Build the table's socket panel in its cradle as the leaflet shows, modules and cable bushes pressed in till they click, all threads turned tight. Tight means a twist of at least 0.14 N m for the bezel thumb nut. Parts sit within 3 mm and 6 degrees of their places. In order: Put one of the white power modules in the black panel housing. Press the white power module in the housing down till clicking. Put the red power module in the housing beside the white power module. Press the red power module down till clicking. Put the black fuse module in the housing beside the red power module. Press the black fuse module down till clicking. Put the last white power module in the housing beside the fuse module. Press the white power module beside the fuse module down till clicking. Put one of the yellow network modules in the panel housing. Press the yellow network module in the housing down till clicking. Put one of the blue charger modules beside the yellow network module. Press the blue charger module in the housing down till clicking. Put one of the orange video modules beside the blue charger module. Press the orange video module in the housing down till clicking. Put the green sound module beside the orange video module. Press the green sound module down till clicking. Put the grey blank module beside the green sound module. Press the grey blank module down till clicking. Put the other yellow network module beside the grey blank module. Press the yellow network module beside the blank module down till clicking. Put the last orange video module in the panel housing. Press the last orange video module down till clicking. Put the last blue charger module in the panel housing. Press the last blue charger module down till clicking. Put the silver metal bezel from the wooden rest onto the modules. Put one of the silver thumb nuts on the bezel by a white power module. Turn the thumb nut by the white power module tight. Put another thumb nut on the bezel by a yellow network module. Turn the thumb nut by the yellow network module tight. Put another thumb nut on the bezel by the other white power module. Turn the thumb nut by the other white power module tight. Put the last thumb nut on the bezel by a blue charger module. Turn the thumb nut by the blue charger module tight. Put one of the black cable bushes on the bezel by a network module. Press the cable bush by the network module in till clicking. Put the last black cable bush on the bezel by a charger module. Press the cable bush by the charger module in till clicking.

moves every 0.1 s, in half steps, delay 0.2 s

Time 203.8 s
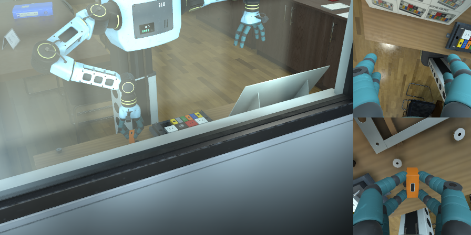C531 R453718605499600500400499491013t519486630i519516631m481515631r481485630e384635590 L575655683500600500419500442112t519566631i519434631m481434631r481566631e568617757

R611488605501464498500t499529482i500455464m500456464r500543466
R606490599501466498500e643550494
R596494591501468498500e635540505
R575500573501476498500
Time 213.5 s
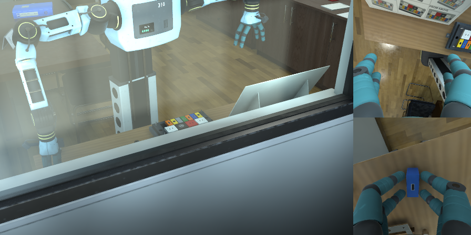C531 R378730561500600500484500599019t519483632i519519631m481519631r481483632e361616608 L575655683500600500419500442112t519566631i519434631m481434631r481566631e569617757

Rt500502499i500499500m500499500r500502499
Rt500514494i500480492m500480492r500520491
Rt500525485i500462477m500463477r500537476
R500496503t500533478i500453463m500453463r500545463
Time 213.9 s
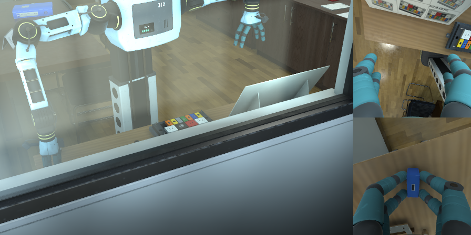C531 R378730561500600500484500599016t519486631i519519631m481518631r481485631e361616608 L575655683500600500419500442112t519566631i519434631m481434631r481566631e569617757

R511482506500498500500t500531479m500454464r500544464
R527466513500492500500i500454464
R562464527500476500500t500530481r500543465
R596472539500458500500
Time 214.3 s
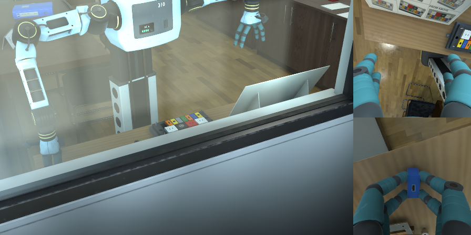C531 R380728562500600500482500598013t519488630i519517631m481517631r481487630e361615609 L575655683500600500419500442112t519566631i519434631m481434631r481566631e569617757

R624484549500446500500
R638492553500438500500
R644496555500436500500
R646498556501434498500
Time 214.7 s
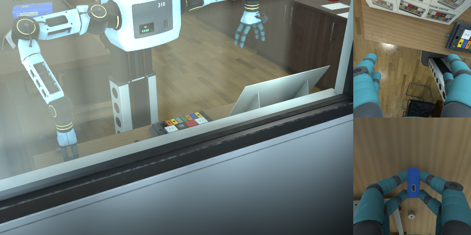C531 R403724571499600500450500586013t519488630i519517631m481517631r481487630e361615608 L575655683500600500419500442112t519566631i519434631m481434631r481566631e569617757

R646500559501436498500
R645500561501436498500
R645500561501434498500e565552444
R644496562501434498500
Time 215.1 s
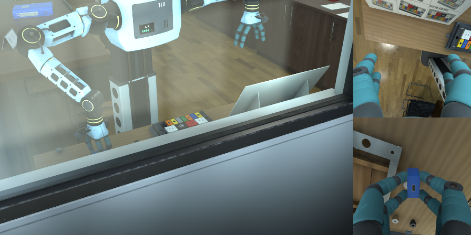C531 R426724579500600500423500564013t519488630i519517631m481517631r481487630e368623600 L575655683500600500419500442112t519566631i519434631m481434631r481566631e569617757

R638494570500434497500
R631490582500436497500
R619484598500436497500
R606478611500434500500
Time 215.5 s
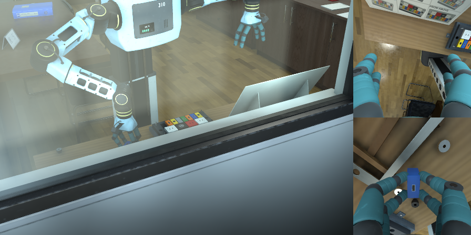C531 R451723591500600500404500528013t519488630i519517631m481517631r481487630e383633591 L575655683500600500419500442112t519566631i519434631m481434631r481566631e568617757

R592476623500434500500e602542475
R581474628500436500500e609538480
R572474626501438498500
R562478616501444498500
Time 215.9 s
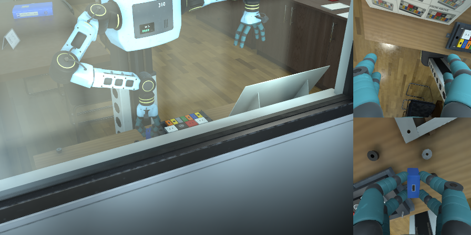C531 R469719612500600500401500488013t519488630i519517631m481517631r481487630e401641586 L575655683500600500419500442112t519566631i519434631m481434631r481566631e568617757

R549486593501456498500
R535496567501472498500
R518502536501484498500
R505502516t500529482i500454463r500543466
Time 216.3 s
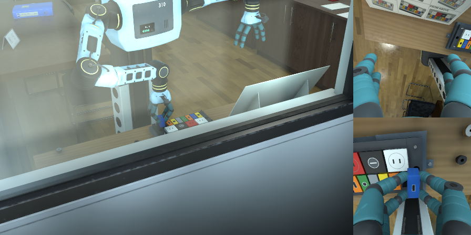C531 R479717629500600500408500460013t519488630i519517631m481517631r481487630e417646586 L576655683500600500419500442112t519566631i519434631m481434631r481566631e568618757

hold
hold
hold
R502504501499500504500
